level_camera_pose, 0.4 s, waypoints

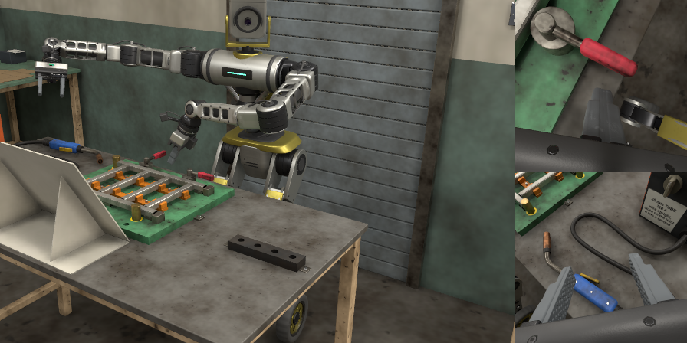R -734 510 2045, 15 65 -75, -95 -13 -30, 62. L -276 678 1823, -43 89 14, 31 0 95, 0. Base. Camera 726, 1 36 93, 100 -2 0
R317627761515565425405487470062 L431670706457589514531500595000 B500500500

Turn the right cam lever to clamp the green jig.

R320636763530576442417490445062 L415668714453587515531500595000
